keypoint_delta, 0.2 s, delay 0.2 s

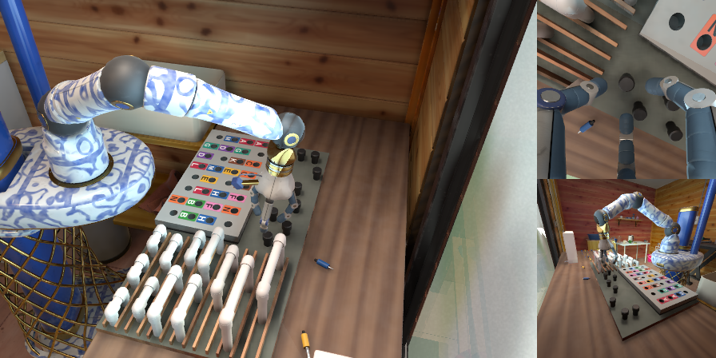R 3 814 801, -15 99 -4, 25 8 96, 48, tips 0 -32 147, 28 16 147, -28 16 147. Base. Camera 920, 0 65 76, 100 -1 0

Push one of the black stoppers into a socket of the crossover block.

R501511500500501497504501505t500500500i500500500m499500500 B500500500
